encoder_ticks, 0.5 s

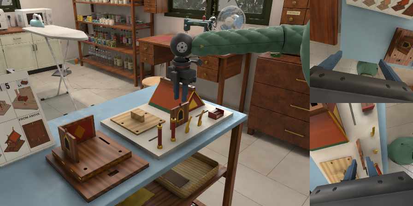R joints 122 60 -118 106 -75 86 -50, 736 -391 144, 0 0 -100, -100 -3 0, 28. L joints 113 54 -94 100 -74 102 -133, 756 324 277, 0 0 -100, 0 -100 0, 110. Torso joints 451. Camera 89 321 548, 68 -61 -41, -67 -74 -1
3437,2734,703,3258,1190,3022,1477,28,3334,2662,984,3187,1204,3211,540,110,451

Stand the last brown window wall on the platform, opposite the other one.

3411,2738,699,3265,1170,2999,1480,28,3334,2662,984,3187,1204,3211,540,110,451
